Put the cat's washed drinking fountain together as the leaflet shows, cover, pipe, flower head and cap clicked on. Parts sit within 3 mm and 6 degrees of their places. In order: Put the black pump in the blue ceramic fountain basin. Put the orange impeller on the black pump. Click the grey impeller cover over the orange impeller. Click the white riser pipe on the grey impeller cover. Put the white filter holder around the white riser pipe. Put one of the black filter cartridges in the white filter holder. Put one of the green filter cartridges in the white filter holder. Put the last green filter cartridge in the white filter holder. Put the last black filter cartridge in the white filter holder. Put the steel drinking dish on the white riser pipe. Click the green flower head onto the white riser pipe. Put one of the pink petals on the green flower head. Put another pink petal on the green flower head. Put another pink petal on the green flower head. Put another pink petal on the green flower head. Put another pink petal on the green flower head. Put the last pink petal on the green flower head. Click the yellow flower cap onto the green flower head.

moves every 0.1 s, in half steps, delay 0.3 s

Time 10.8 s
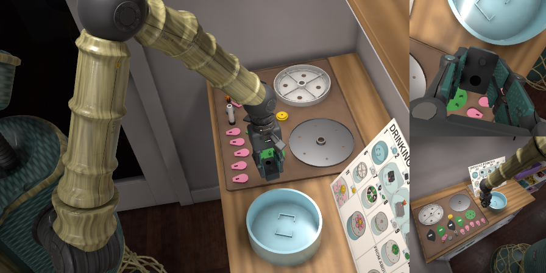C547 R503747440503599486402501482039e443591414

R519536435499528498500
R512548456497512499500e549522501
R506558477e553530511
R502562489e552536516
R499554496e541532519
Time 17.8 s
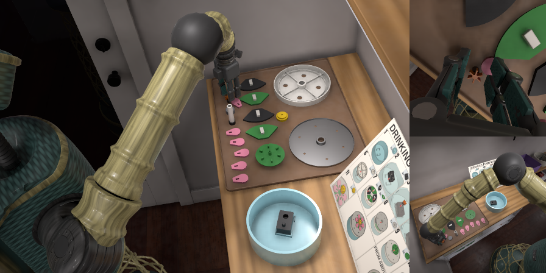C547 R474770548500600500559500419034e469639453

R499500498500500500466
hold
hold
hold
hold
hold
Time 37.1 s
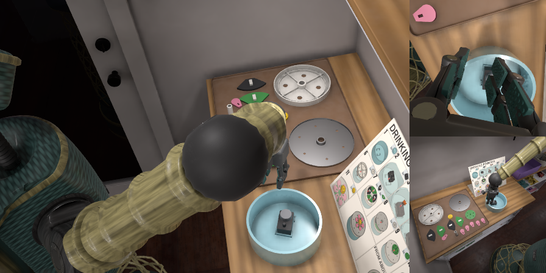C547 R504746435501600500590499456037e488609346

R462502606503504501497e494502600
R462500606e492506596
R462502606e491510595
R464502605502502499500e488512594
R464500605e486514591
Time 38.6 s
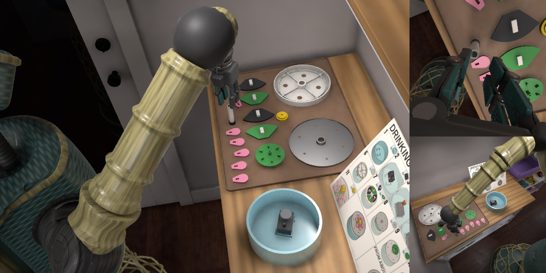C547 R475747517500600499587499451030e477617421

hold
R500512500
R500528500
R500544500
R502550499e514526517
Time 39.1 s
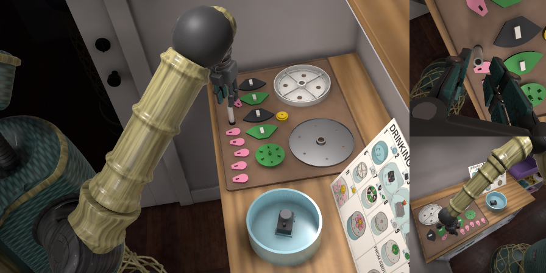C547 R474748519500600500587500451030e477617423

R502542499501500502500e514524514
R500532500e506516513
R499516498e501508509
Re499502503
hold
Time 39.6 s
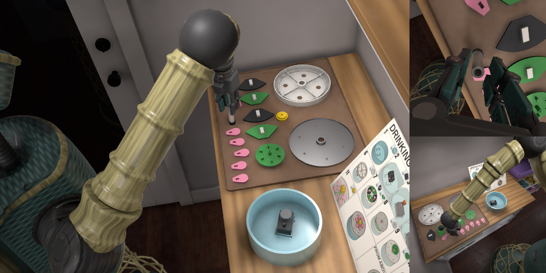C547 R474759519500600500587500451030e479623428

R500500500500500500470
hold
hold
hold
hold
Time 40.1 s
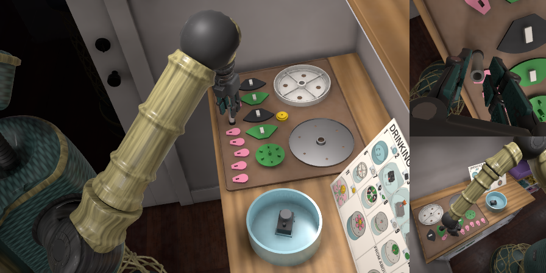C547 R474761519500600500587500451029e479623428

hold
R500484500
R499464498
R500434493
R504416481e497460449
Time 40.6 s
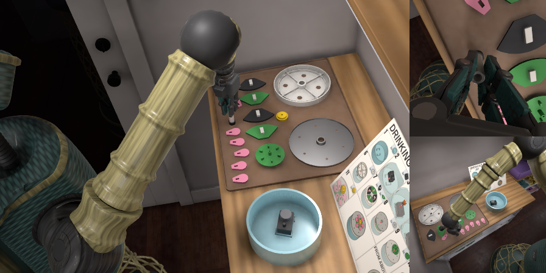C547 R474761519500600500587500451013e479623429

R515420454e506458426
R525440426e513460415
R529466406498498501500e517466410
R531488398e518476411
R533498394497498499500e520482410
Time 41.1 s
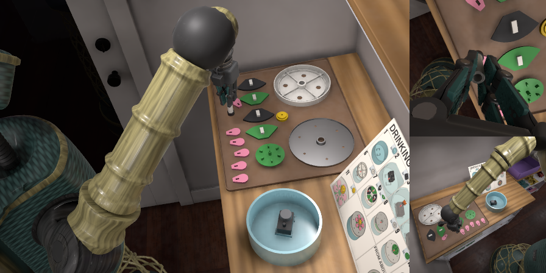C547 R476744514500600501587500451013e478614417

R533500394499498498500e519484409
R532500393
R532500393498498501500
R533500394497496499500
R533502394e510498402
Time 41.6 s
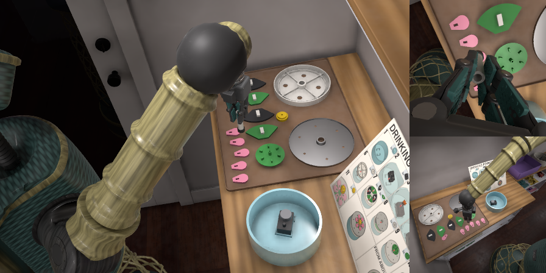C547 R484740487500600501588500453013e483607392

R535500393
R534500391498498501500
R534500391e502506394
R533500394497498499500e497510394
R533498394e493512392
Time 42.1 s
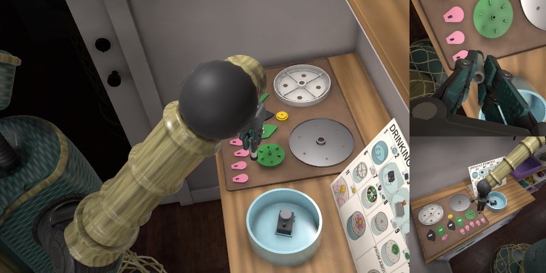C547 R493740457500600501589500454013e486606364

R533500394499498498500e489516392
R533502394e484518393
R532506400497498499500e482522404
R527516417e488522427
R521526438e495518456
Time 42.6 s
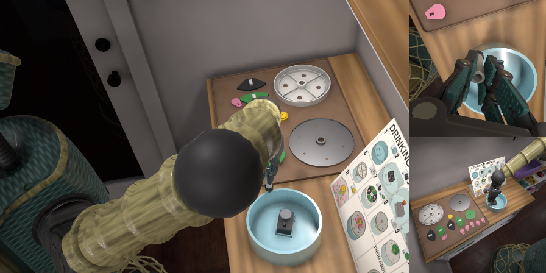C547 R502740428499600501590501456013e485609333

R513532465e505512485
R507532486e511508505
R502520496e507502510
Re502500503
hold
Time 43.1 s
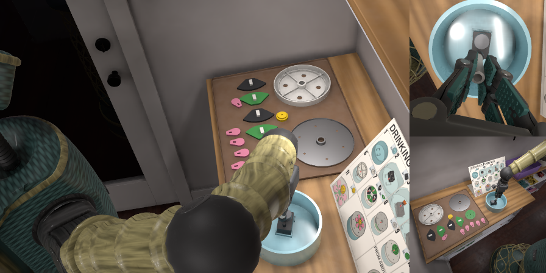C547 R508745409499600500590501457013e483616315

hold
hold
hold
hold
R498498501
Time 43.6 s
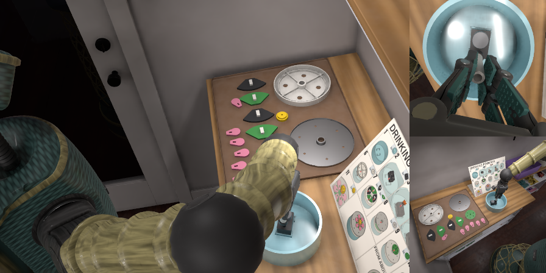C547 R508748408500600500590500457013e484616317

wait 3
R500504500
R502508499499500498500
R503510501
R499508503
R498506501
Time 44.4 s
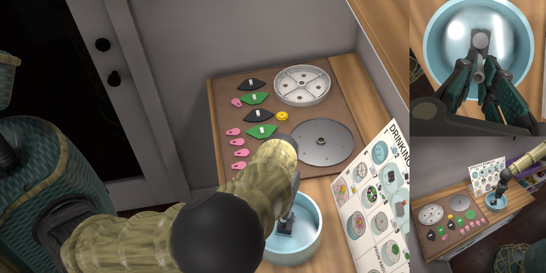C547 R508748408500600500590500457013e484616317

R499506498
hold
hold
hold
R498506501
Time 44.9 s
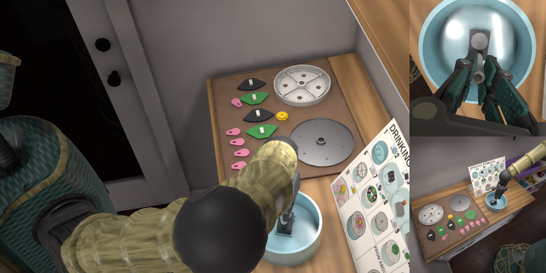C547 R509750408500600499590499457013e485616319

R498514501
R498518501
R500518500e511510502
R500524500
R500530500
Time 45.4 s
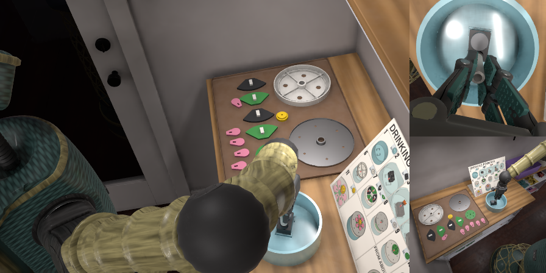C547 R509752408500600499590499457013e486616320

R500532500
hold
hold
R500520500
R500510500
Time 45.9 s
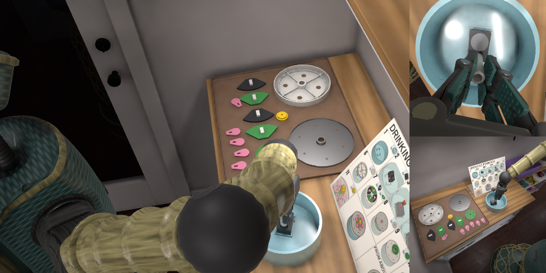C547 R509753408501600499590499457013e487617320

R500500500
R498492501
R498490501
hold
R498498501502500499500
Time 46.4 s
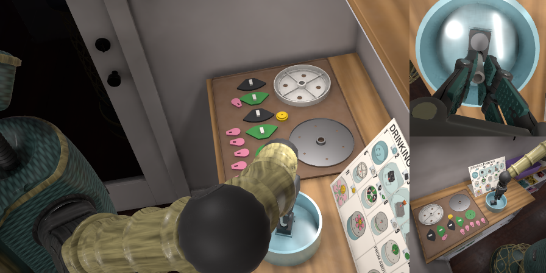C547 R509752408500600499590499457013e486617320

hold
hold
hold
R500502500
R500506500500500500511
R500506500
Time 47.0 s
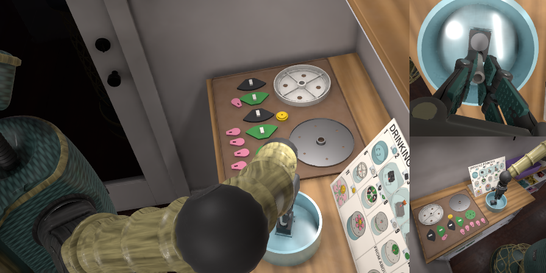C547 R509751408501600500590499457013e485616319

hold
hold
R497498499500500500503
R497490499e497504488
R498478501500500500506
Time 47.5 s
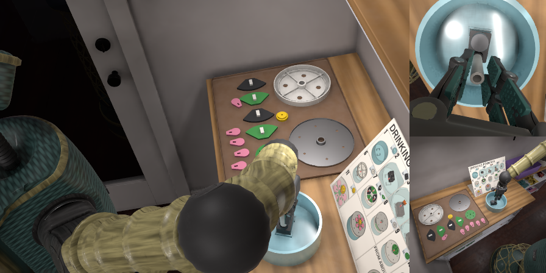C547 R509753408500600499590499457024e486616320

R497458499
R497446499500500500503
R496452501e480494473
R497470499e490500481
R500488500e494498492
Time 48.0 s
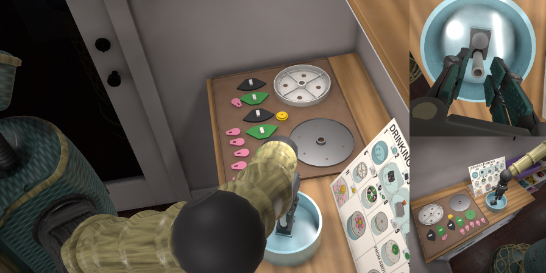C547 R508748408500600500590500457033e483615317

Re499498498
hold
R498498501
hold
hold
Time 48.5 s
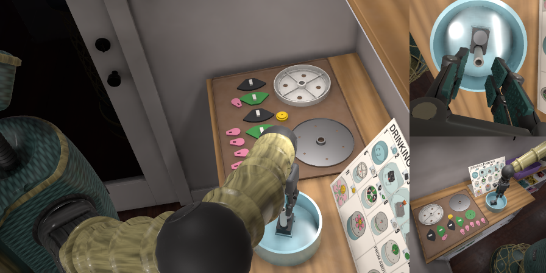C547 R508740408500600500590500457036e480614313

R502486506
R502474518
R508470548500502500500
R516476578500506500500
R521486601500508500500e530484593
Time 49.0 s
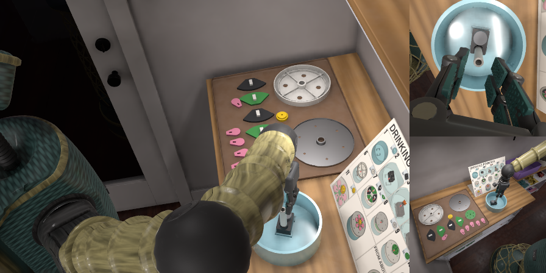C547 R508738408500600500590500457036e480614313

R521494608501510502500e533492601
R522500606503510501500e529494606
R523500607502512499500e524496606
R521500608502512499500e521500604
R522500610502514499503e518504603
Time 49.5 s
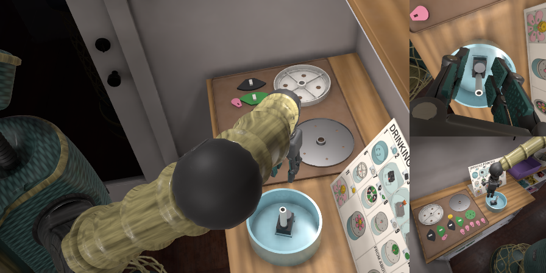C547 R513734432500600499587500451036e485610333

R524498609502514499503
R523500607503514501500
R521500608503516501500
R523500607502516499500e508520595
R524500609502516499500e507524594
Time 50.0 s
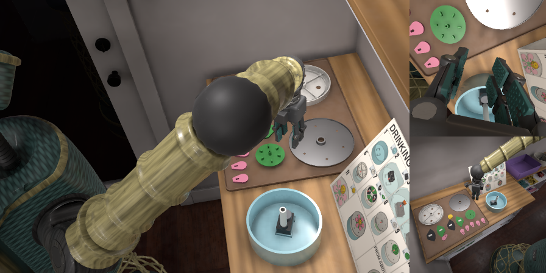C547 R519734461500600499581499441039e490610362

R524500609502516499500e505528595
R523498607502514499500
R523498607502514499500
R524500606502514499500
R526500608502516499500
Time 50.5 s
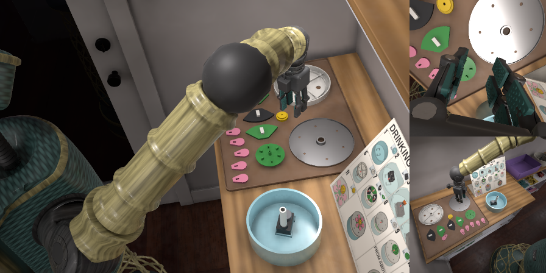C547 R525734490500600499571500430039e492616389

R524500609502514499500e496550592
R523500607502512499500e493556588
R526500608502512499500e490562590
R526500608501512497500e487568593
R524504606501512497500
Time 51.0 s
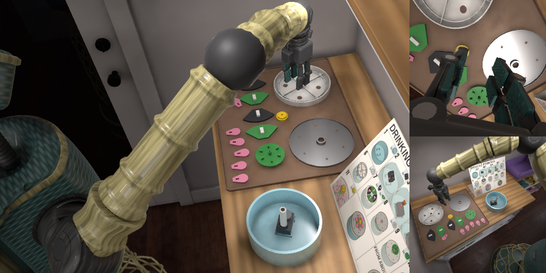C547 R531734520499600499561500421039e491627415

R524512602502510499503
R521528582502508499500
R515546559
R511566536
R508580519
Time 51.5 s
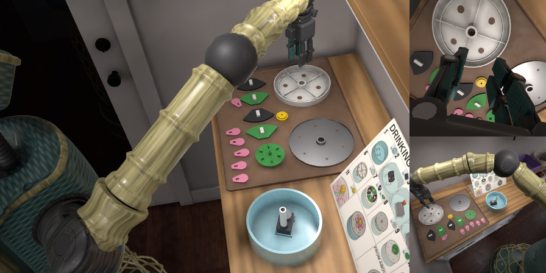C547 R537736548499600499553500415042e487647441

R506588508
R503584501
R502564499
R502542499e508522497
R501520497
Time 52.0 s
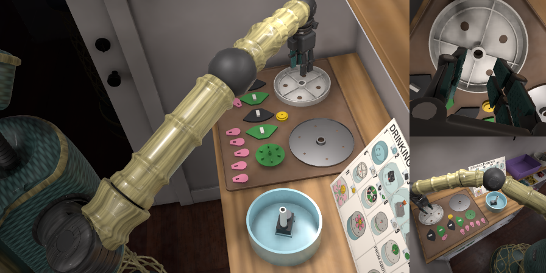C547 R539756556499600500552500415042e485666453

hold
hold
hold
R498508501500502500500
R500520500
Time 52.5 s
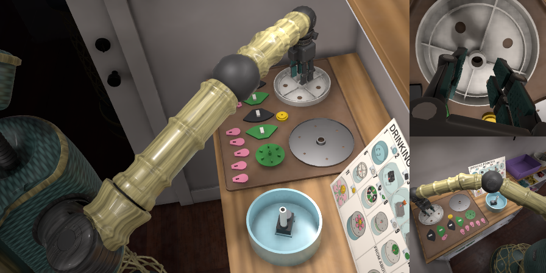C547 R539764555500600500552500415042e487671453

R500534500
R498538501
R498534501
R500524500
R500512500
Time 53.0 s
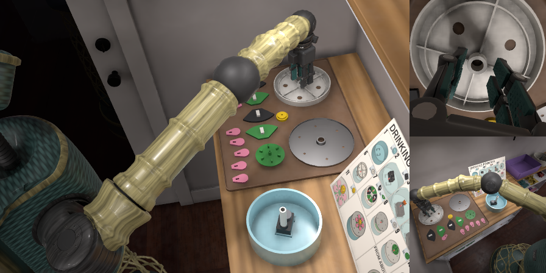C547 R539769555500600500551500414042e487673454

hold
R500500500
R500500500502500499460
R500500500502500499460
R499498498500500500461
hold
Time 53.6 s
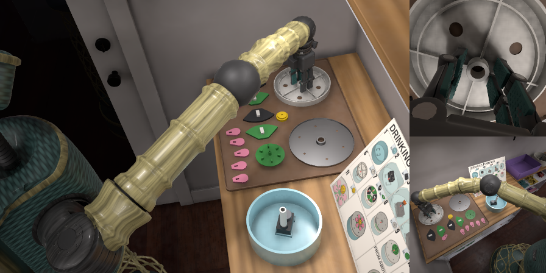C547 R539774556500600500551500414042e487676455

hold
hold
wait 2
R500484500
R500466500
R500436500
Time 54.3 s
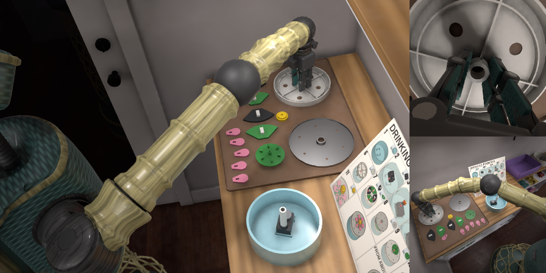C547 R539774555500600500551500414027e487676454

R499410498
R498396494e499446484
R497396488
R490412463500498500500
R484430436500494500500
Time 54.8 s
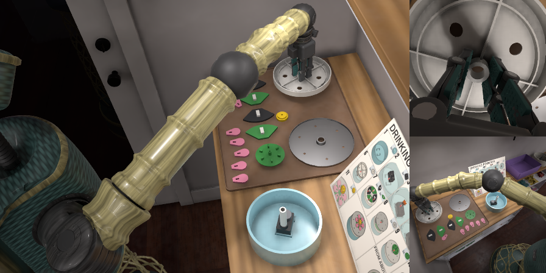C547 R539759555500600500551500414027e486669453

R482454411500490500500
R479480399498488501500
R478496394498486501500e523430408
R478500394498486501500
R476498391499486503500
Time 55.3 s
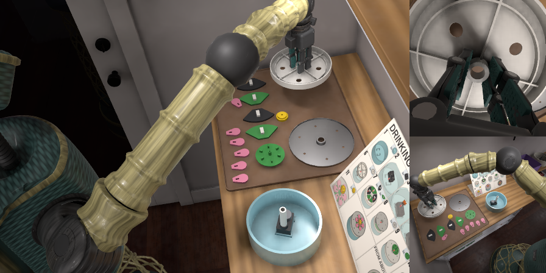C547 R536740540501600501556500417027e488645439

R476498391499484503500
R477500393498482501500
R478500394498482501500e513462410
R477498396498482501500e512468409
R478500394498480501500e509470408
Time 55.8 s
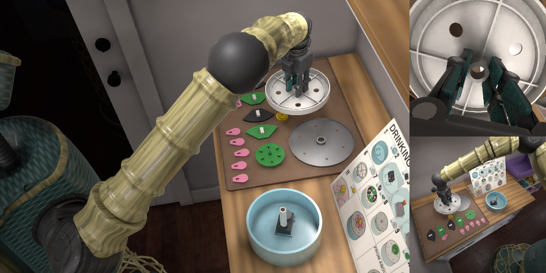C547 R530740511501600501567500426027e492627413

R479500392498480501500e506474407
R477500393498480501500e503476407
R477500393498482501500e500480406
R478498394498482501500e499484405
R478498394498480501500e498488403
